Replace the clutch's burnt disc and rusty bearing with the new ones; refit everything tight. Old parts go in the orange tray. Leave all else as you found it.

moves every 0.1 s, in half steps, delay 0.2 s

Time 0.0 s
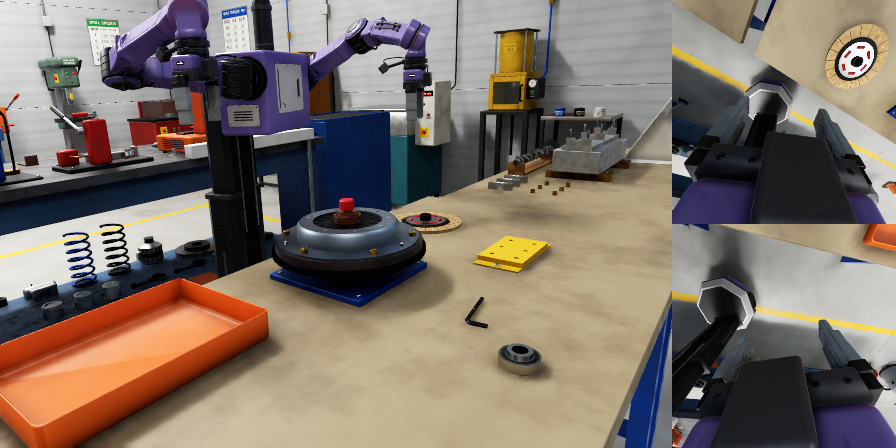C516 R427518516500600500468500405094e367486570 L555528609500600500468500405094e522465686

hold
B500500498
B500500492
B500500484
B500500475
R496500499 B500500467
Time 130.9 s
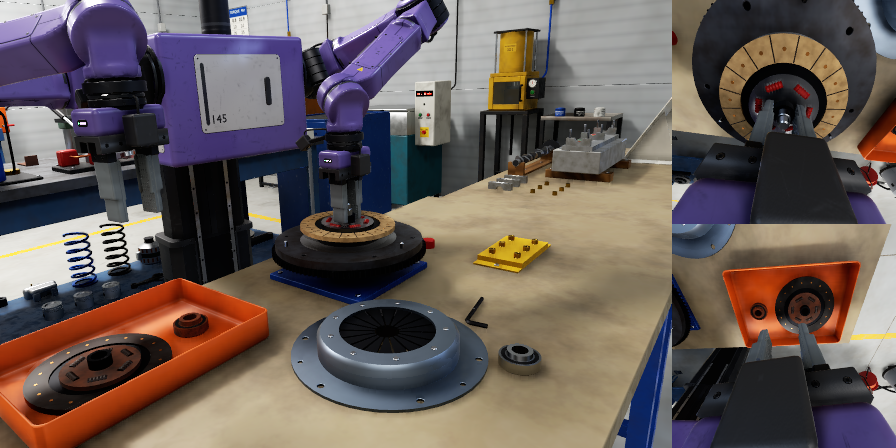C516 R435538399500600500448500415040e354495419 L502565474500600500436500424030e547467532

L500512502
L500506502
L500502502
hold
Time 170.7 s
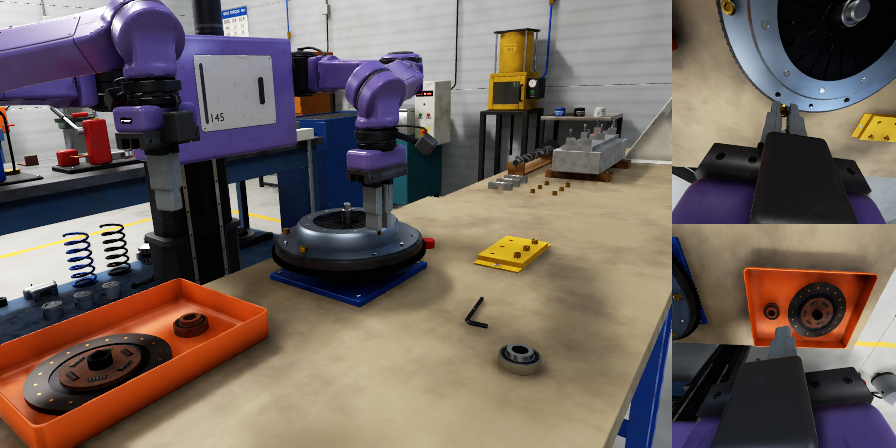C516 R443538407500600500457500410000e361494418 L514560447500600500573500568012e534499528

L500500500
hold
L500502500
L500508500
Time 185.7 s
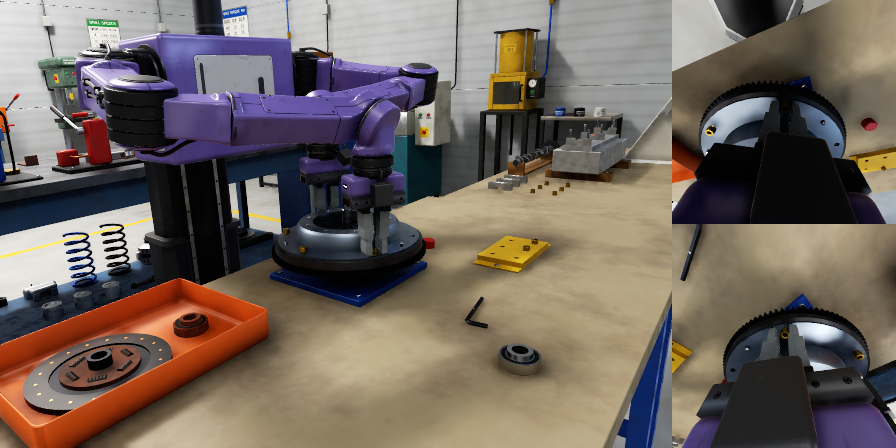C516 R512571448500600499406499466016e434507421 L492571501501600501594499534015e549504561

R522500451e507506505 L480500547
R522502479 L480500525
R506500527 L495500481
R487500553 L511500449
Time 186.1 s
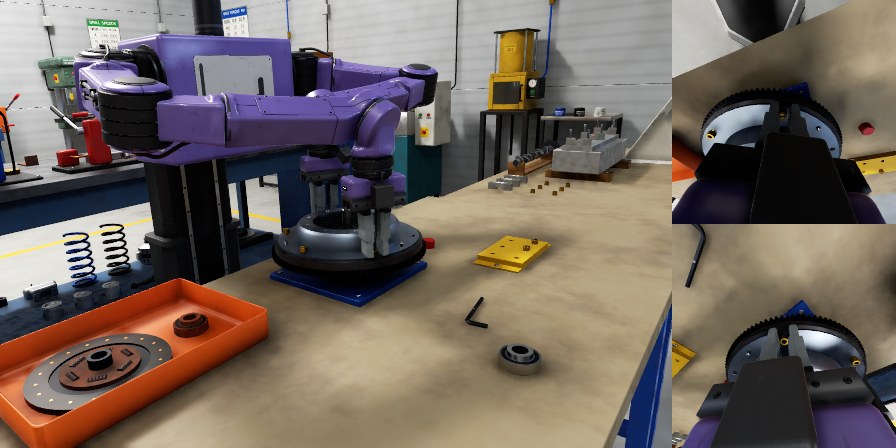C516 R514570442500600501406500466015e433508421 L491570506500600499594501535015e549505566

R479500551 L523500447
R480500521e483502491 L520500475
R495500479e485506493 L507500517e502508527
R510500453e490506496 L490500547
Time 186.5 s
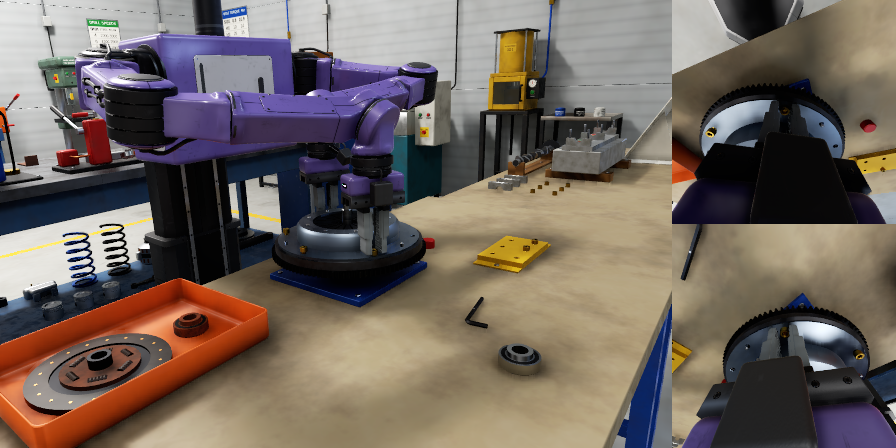C516 R512570448500600499406499466016e434507421 L492570502500600501594499535015e549504561

R519500457e507506505 L480500545
R522500479e513500508 L479500527
R507500521e515500509 L495500483
R490500549e508496503 L510500451
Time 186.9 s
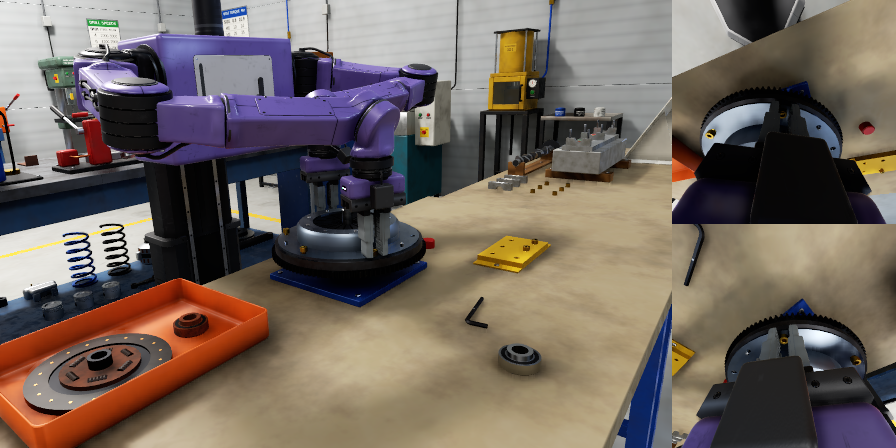C516 R513571443500600501406501466015e432508420 L491570505500600499594500534015e549505566

R480500545e496500497 L520500455
R481498519 L517500483
R493498481 L505500521
R510498453 L490500547
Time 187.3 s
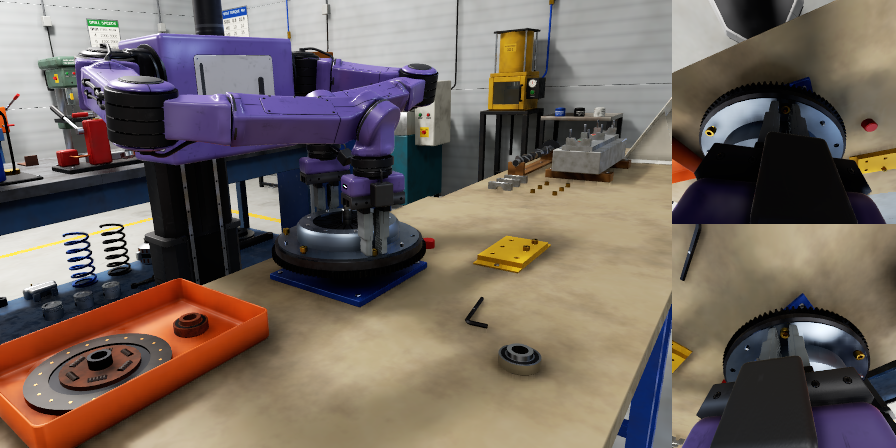C516 R512571448499600499406499466016e433508421 L492570501500600501594499534015e549505562

R520500455 L483500544
R522500475 L482500521
R507500507e509502506 L495498495
R492496523498500500507e500502500 L508496479502500500507
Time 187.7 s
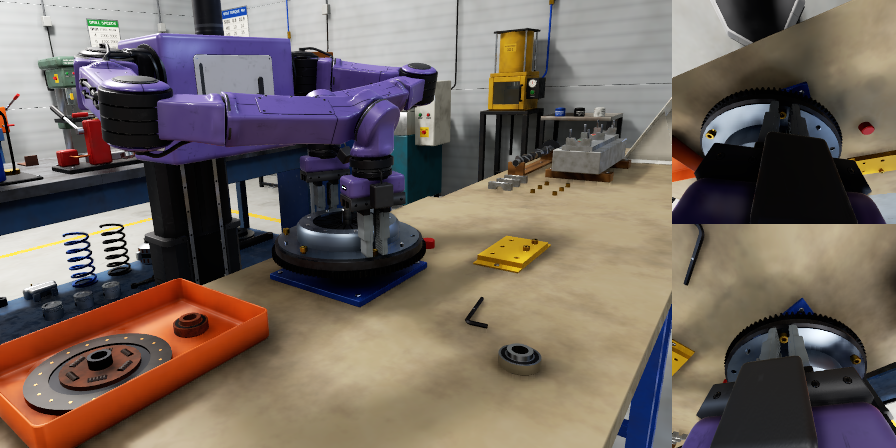C516 R513570444500600501406501466015e433508420 L491570506500600499594501534015e549504566

R490486525e496500497 L510488477
R492476511500500500500 L506478487
R496462501 L503464496e502480500
R498456500 L500456500e502476500
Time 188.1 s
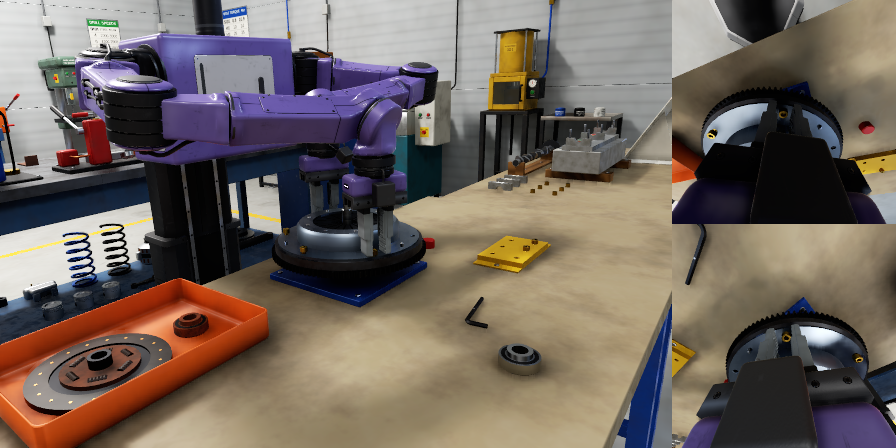C516 R513569446500600500406500466022e433507420 L492569503500600500594500534022e549503563

R500466500 L500466500e502480500
L500482500e500494500
hold
hold
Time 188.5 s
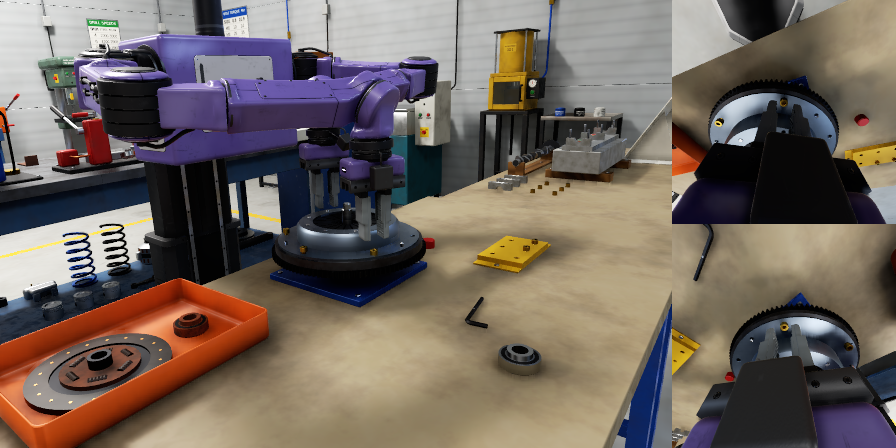C516 R513563446500600500406500466022e433504420 L492563503500600500594500534022e550499564

hold
L508482499500496500503
L521466497500492500500
L544468493500486498500
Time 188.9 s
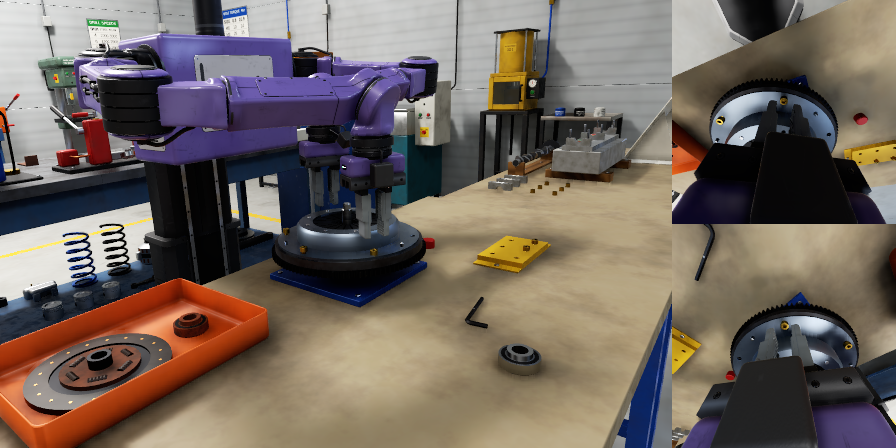C516 R513563446500600500406500466022e433504420 L492562503500600500594500534022e550499564

L567484489500480498500
L596498484500472500500
L623504480500464500500e503504557
L637510478500460500500e500510549
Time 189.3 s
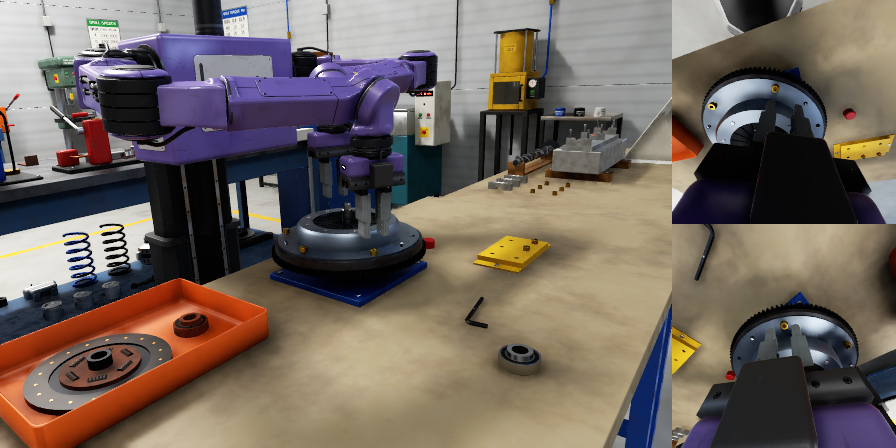C516 R513563446500600500406500466022e433504420 L500558502500600500590500543025e550496570

L642518477500458500500e499516540
R500498500 L642526477500458498500
L644532477500458498500
L644536477498458498500
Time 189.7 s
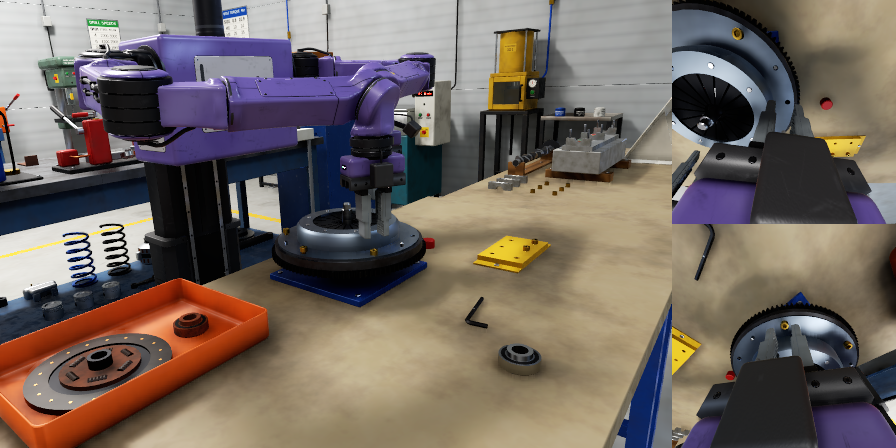C516 R513562446500600500406500466022e433504420 L525560498499600500577500564025e550498578

L644538475498458498500e500516490
L642538475498458498500e500520478
L642538475500458498500e498524463
L642538475498458498500
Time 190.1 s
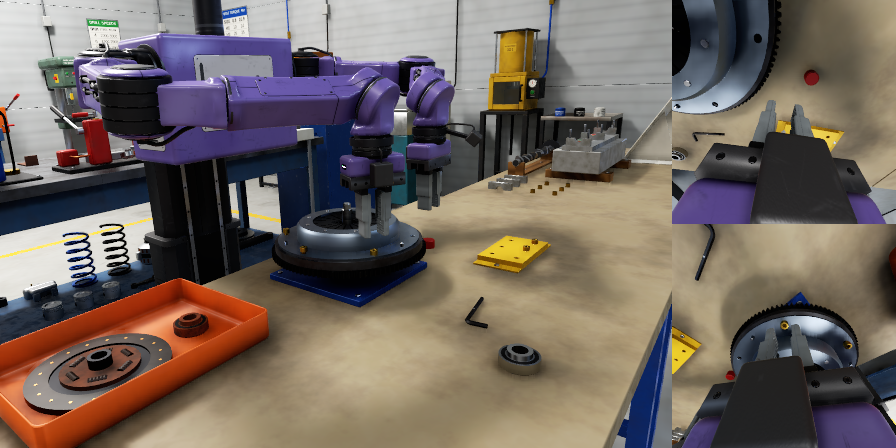C516 R513562446500600500406500466022e433504420 L548565494500600500560500580025e550499577

L640538477498458498500
L632536477498460498500
L619530479498464498500
L590522483500474498500
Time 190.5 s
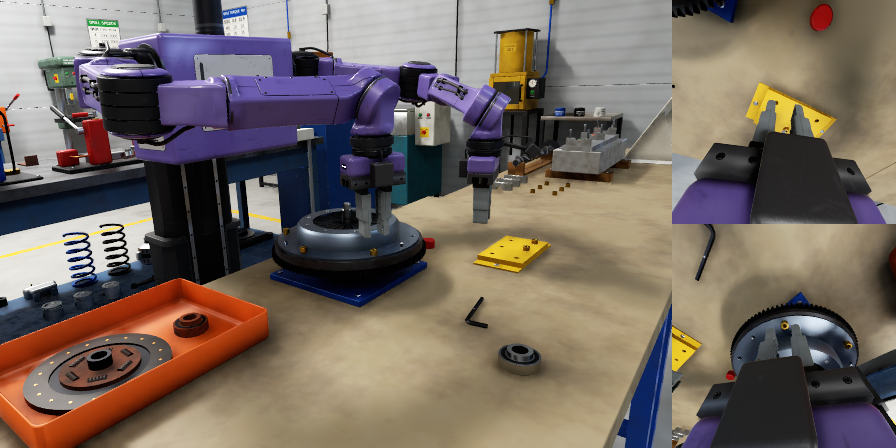C516 R513562446500600500406500466022e433504420 L576573490500600500534500594025e549504566

L559516488500482498500
L528508492
L511504496498496498500
hold
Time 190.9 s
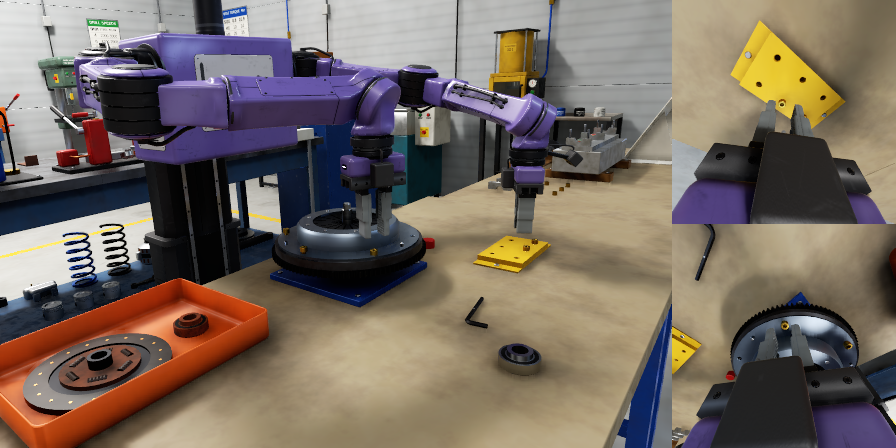C516 R513562446500600500406500466022e433504420 L592577487499600501518500598025e547505556

hold
hold
hold
hold
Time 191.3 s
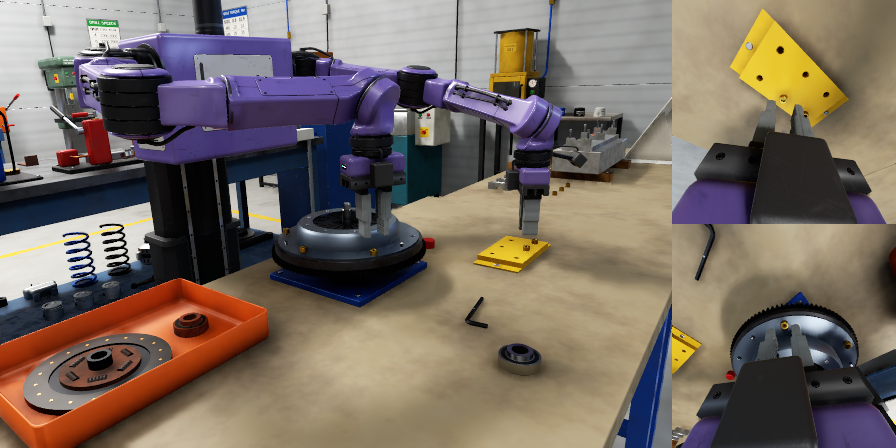C516 R513562446500600500406500466022e433504420 L593577487500600500517500598025e547505555

L498524500e497518495
L498548498e492528487
L498556498e490530486
L500540498
L500522500
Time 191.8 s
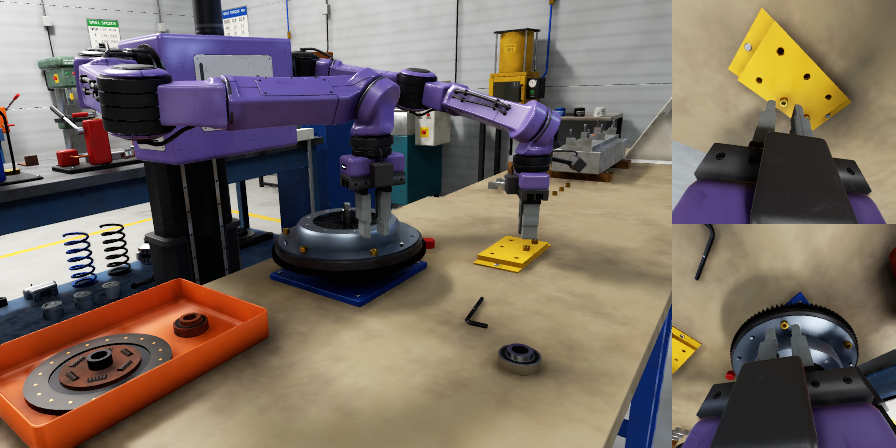C516 R513562446500600500406500466022e433504420 L592581487500600500517500598025e547508555

L500508502500500500475
hold
hold
hold
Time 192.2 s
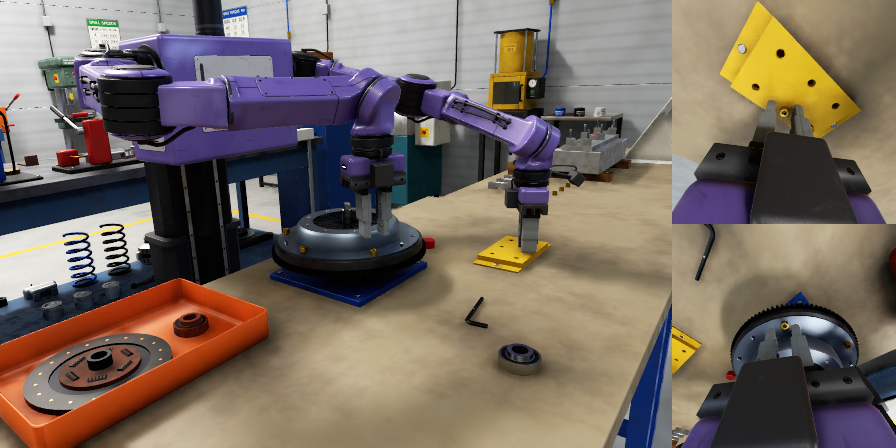C516 R513562446500600500406500466022e433504420 L592586487500600500518500598012e546510553

hold
hold
R496482501500482500500 L500484500
R491468503500462500500 L500466500
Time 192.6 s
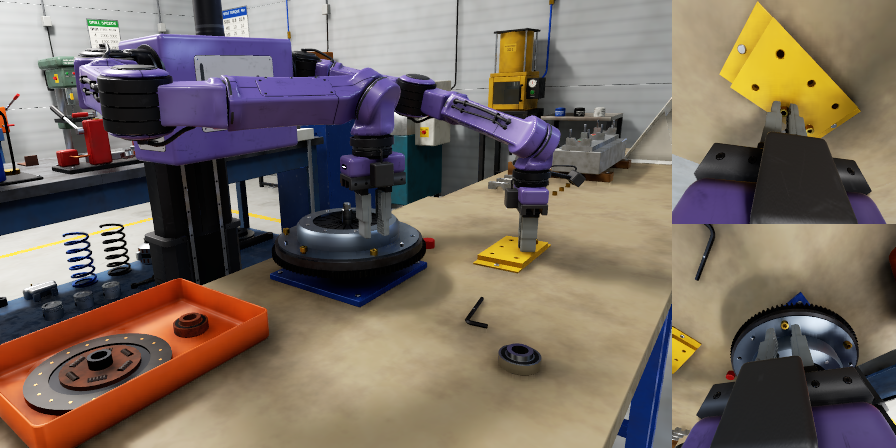C516 R513562446500600500406500466022e433504420 L592587487500600500518500598012e546510553

R483470503500446500500 L496442501500494500500
R473484506500440500500e476506488 L489426502500488500500
R461496506500426500500e470522487 L481400503500478500500
R452500508500412500500e462526485 L473384504500468500500e516448537
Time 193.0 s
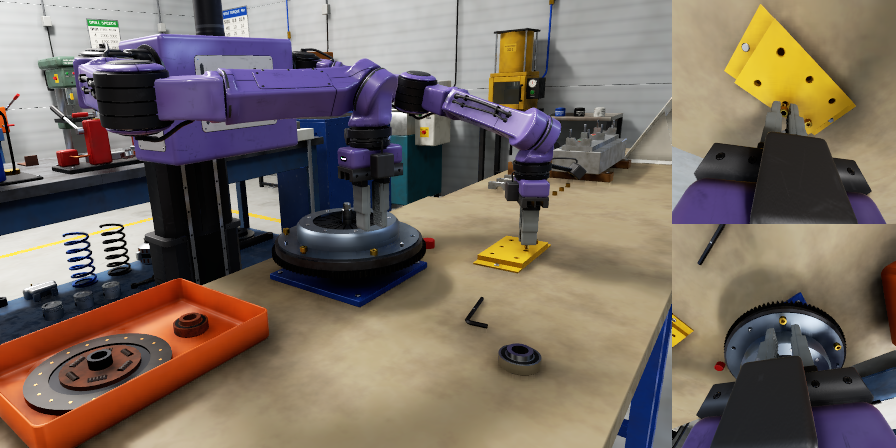C516 R511559446500600500414500449022e432502419 L592582487500600500517500599012e547508555

R446500509500402500500e460524485 L450386508500456500500e514448547
R443500511500400500500e456522485 L425404512502446502500
R443500511500400500500e458520487 L393438519502436502500
R445500511500398502500e459522489 L368468523502428502500
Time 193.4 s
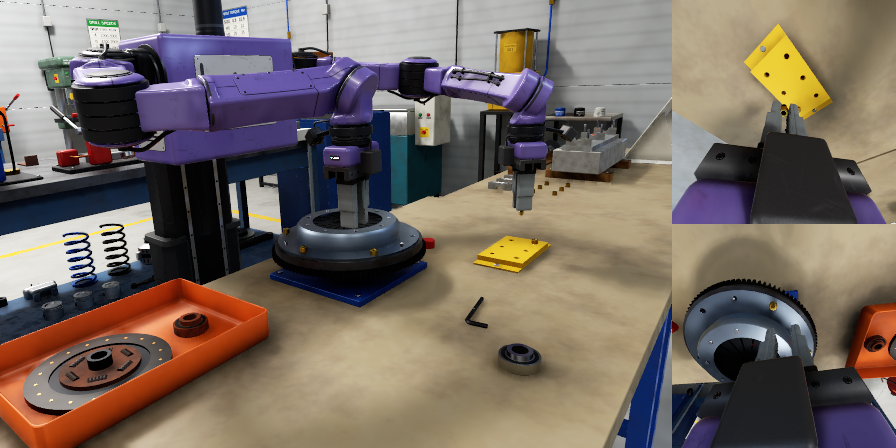C516 R502558448501600500458500409022e423507416 L586560487501600499494501600012e550497565

R445500511500398502500e459524491 L352490526502424502500
R446502509500398502500e459524493 L343498526502422502500
R446508509500396500500e454528494 L341502526502420502500
R448516509500396500500e458532499 L340504526500420502500
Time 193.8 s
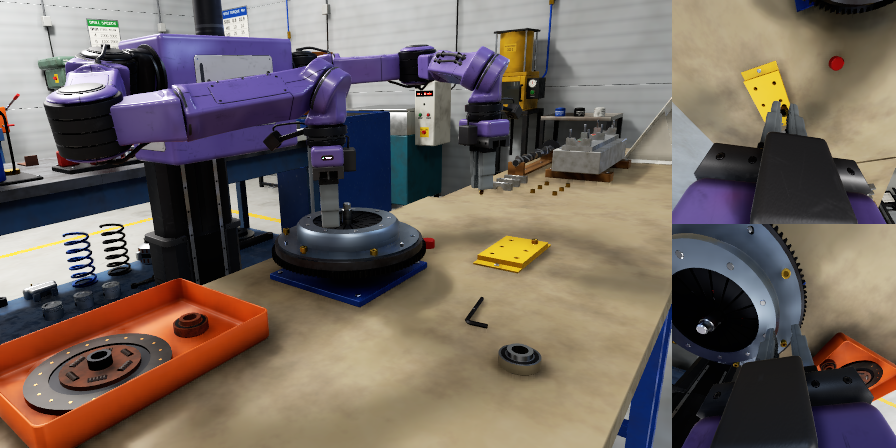C516 R492558450500600500520500402022e416511414 L563554491501600500452501588012e550491575

R458516507500416500500e465526500 L346522525500420502500
R473510506500442502500e480516501 L356536525500422502500
R488504502500470502500 L387538520501436504500
R496502501 L423524511501456504500
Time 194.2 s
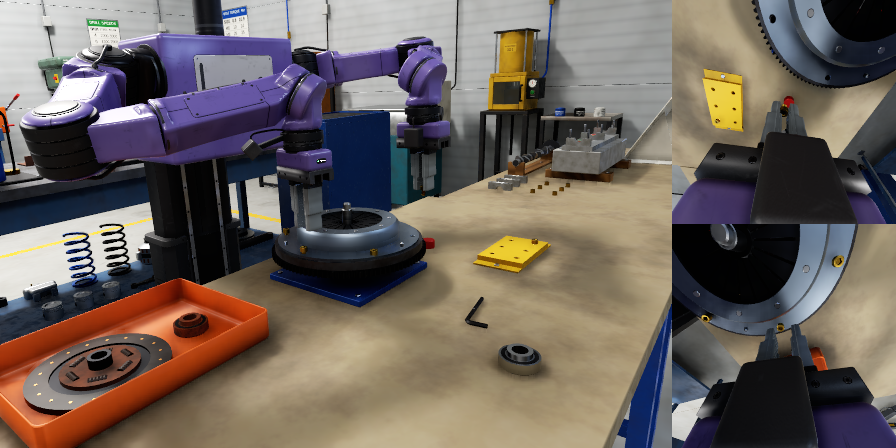C516 R484560451501600500571500429022e409516413 L535556496501600500416501554012e550487577

L461512506500478502500
hold
L496500501500498500500
hold
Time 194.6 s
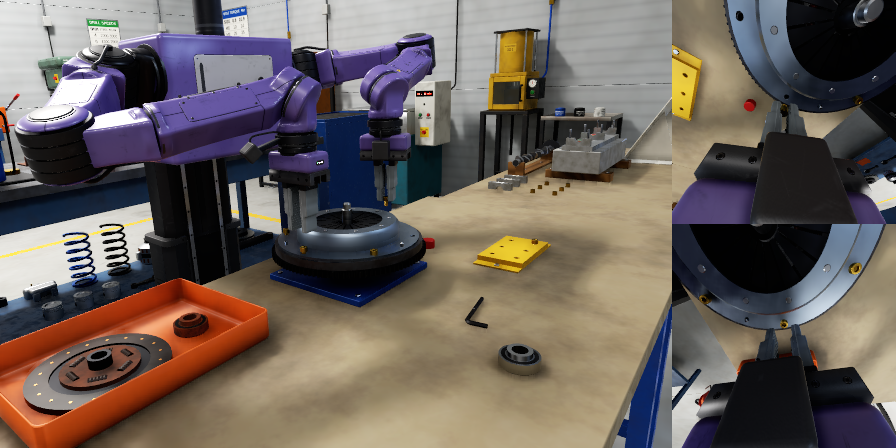C516 R483561451500600500577500436022e408516414 L522560498500600500405500532012e550486575

hold
L500508498
L500516498
L500530500
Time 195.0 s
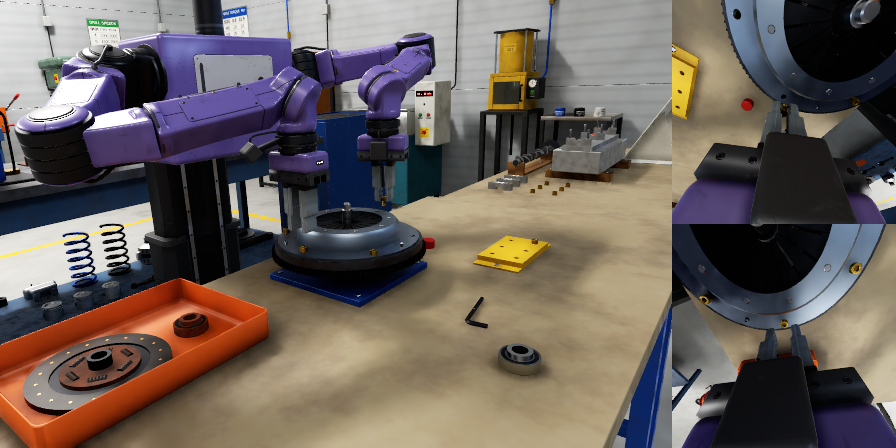C516 R483561451500600500577500436022e409516414 L522560498500600500405500531012e550486574

L500536500
L500536500
L500528500
L500522500
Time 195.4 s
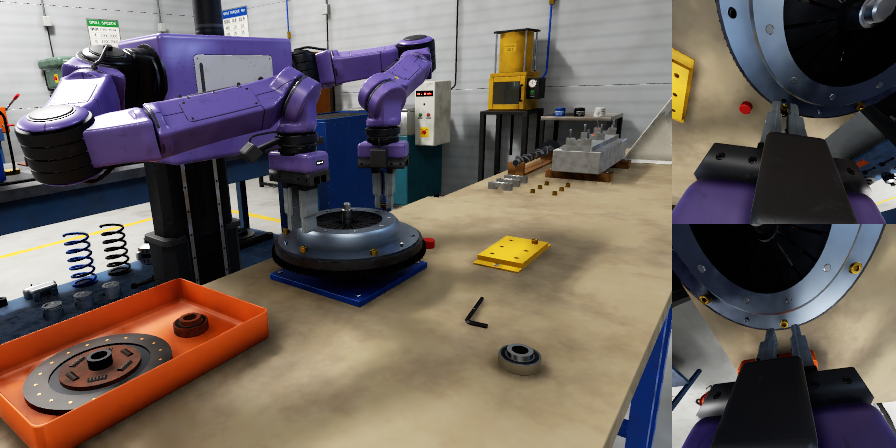C516 R483561451500600500577500436022e409516414 L522566498500600500405500531012e550488573

L500518500500502500500e502518502
L500512500500508500500e502512502
L500510500500520500500e501516504
L500508498500544500500
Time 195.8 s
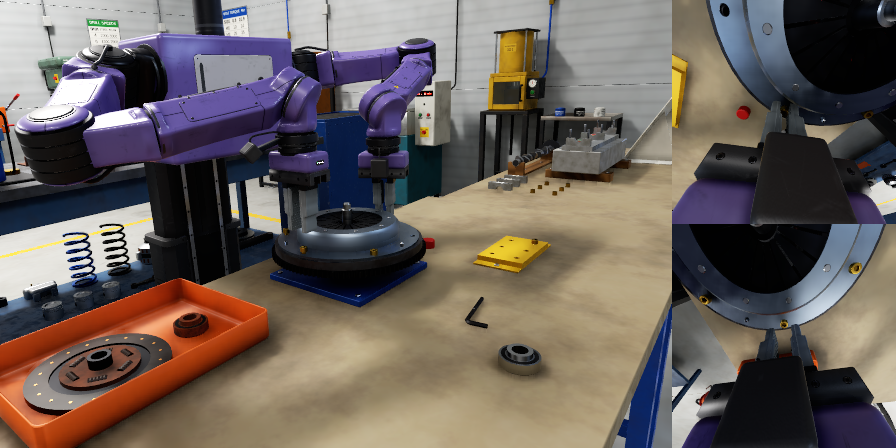C516 R483560452500600500577500436022e409516413 L522569498500600500405500531012e550490573

L500504498500570500500
L500504498498588500500
L500504498500592502500e501518504
L500504498500574502500
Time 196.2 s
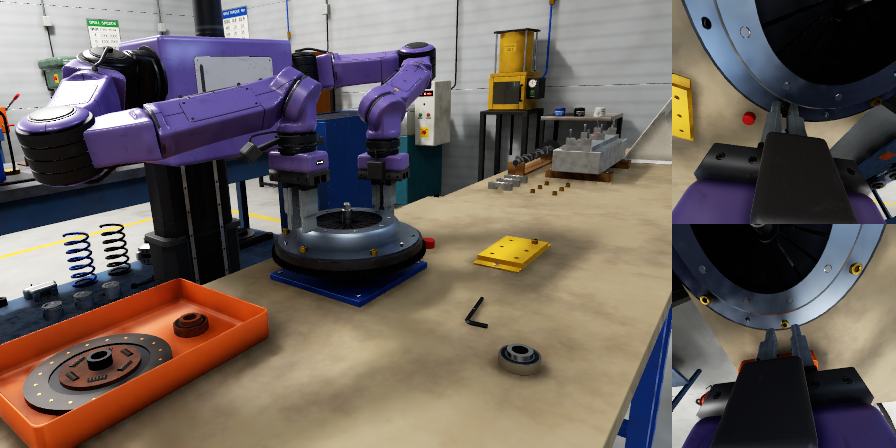C516 R483560452500600500577500436022e409517413 L522570498501600500419500559011e550492573

L500504498500552500500
L500504498498528500500
hold
hold
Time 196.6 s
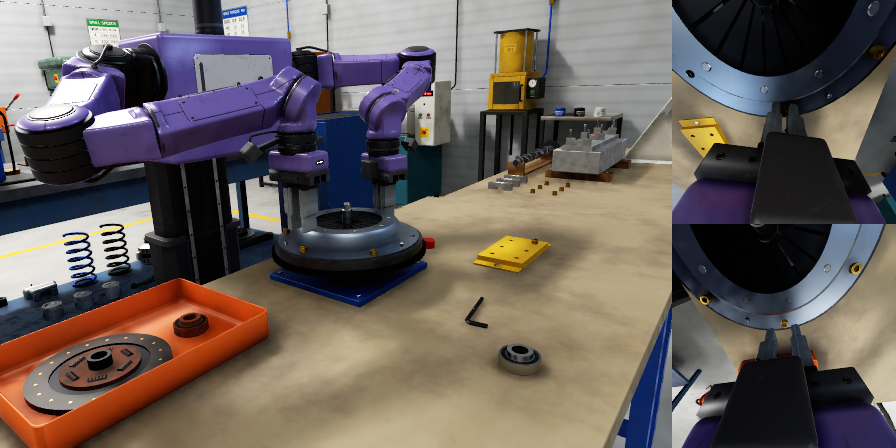C516 R483560452500600500577500436022e409516414 L522570498500600500448500586011e550494574

hold
L500500498500500500500
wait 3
L500500500
hold
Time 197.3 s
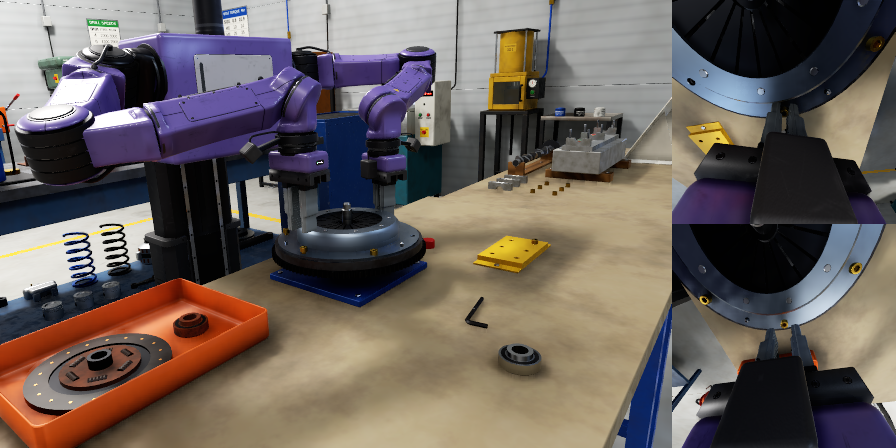C516 R483560451500600500577500436022e409516414 L522570498500600500453500588011e550494574

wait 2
R500502500 L500500500500500500510
R500518500 L500500500500500500504
R500536500 L500500500500496500500
R498546500 L500502498500480500500
R498544500500500500493 L500502498500460500500
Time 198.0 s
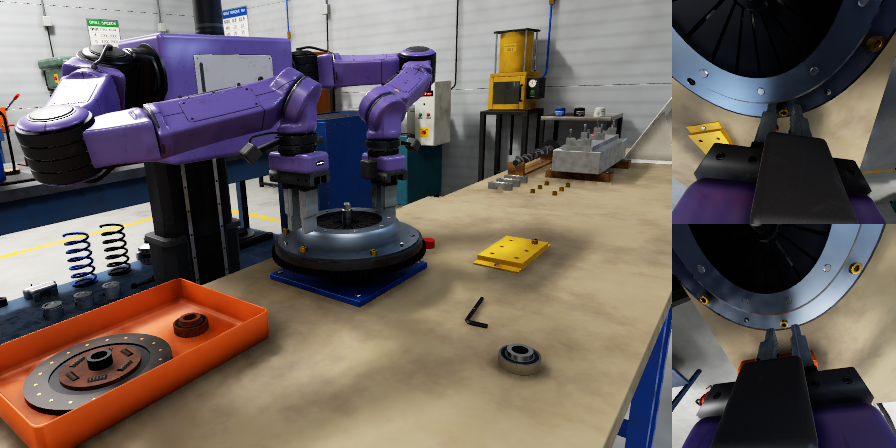C516 R483562452500600500577500436022e408518414 L522570498500600500453500588015e550494574

R500532498e493524507 L500502498500446500500
R496522497 L502502502500444500500
R484510489 L514500511500460500500
R471504481 L527500519e501504533
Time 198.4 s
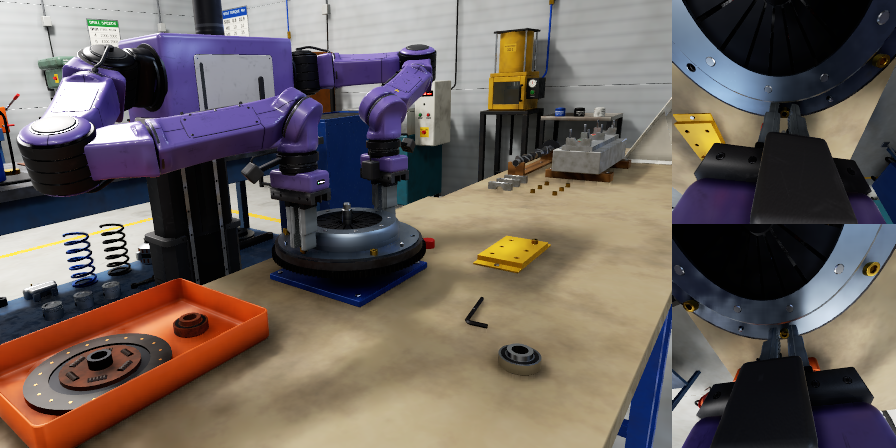C516 R483569451500600500577500436015e407522415 L522570498500600500433500574015e550492573

R482500477 L518500525500494500500
R503500482500500500500 L499500518
R529500509 L473500491
R543500536e553510511 L461500465
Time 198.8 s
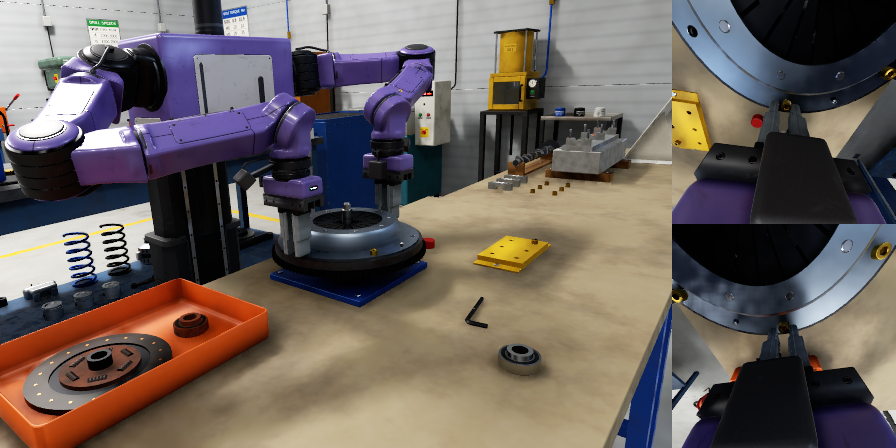C516 R479570448500600500577500436015e403521414 L525570501500600500423500564015e550493578

R532500542e545512512 L471500457
R506500527 L495502471
R475498494 L526500504
R459500467 L541500535
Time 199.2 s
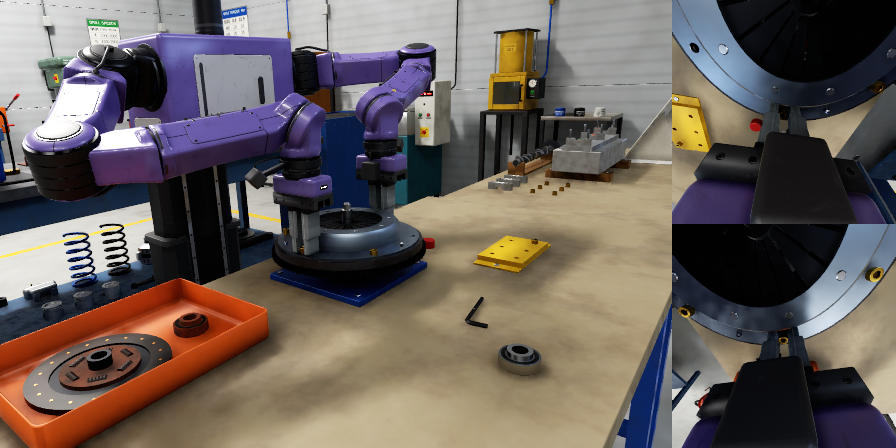C516 R484570453499600500577501436015e409522416 L520570496501600500423500564015e550492570

R470500461 L532498542
R494500473e486498498 L508498528
R525500506e529508507 L477498494e500504486
R541500533e553512513 L461500465e500504451
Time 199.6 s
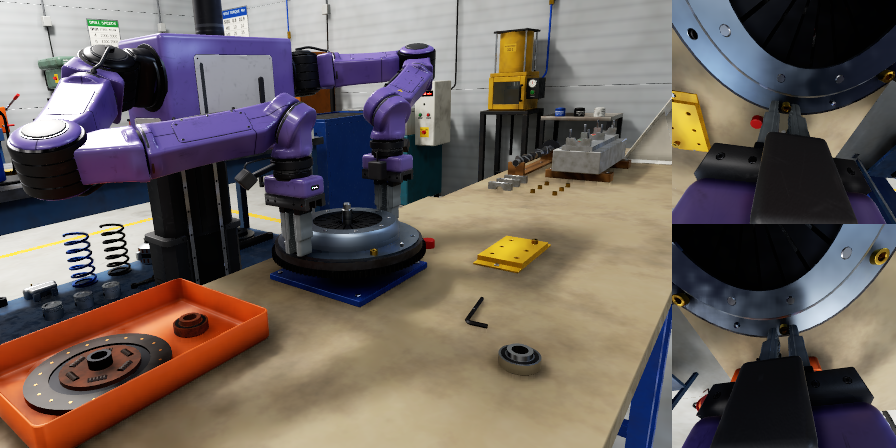C516 R480570448501600500577499436015e403521414 L525570501500600500423500564015e550492578

R532500542 L469502456
R504498527 L495502471
R475498494 L526500504
R459500467 L541498535
